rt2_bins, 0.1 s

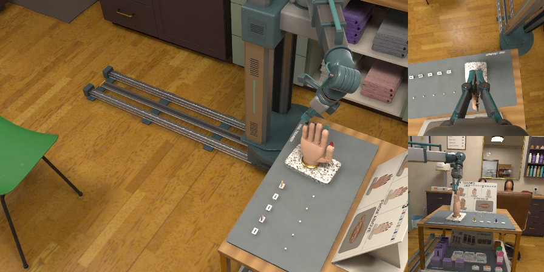R 284 -557 1010, -42 4 -90, 9 100 0, 1. Base. Camera 652 -1618 2165, -40 53 -75, 84 53 -7

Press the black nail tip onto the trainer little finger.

0 128 128 126 128 128 128 255 128 128 128
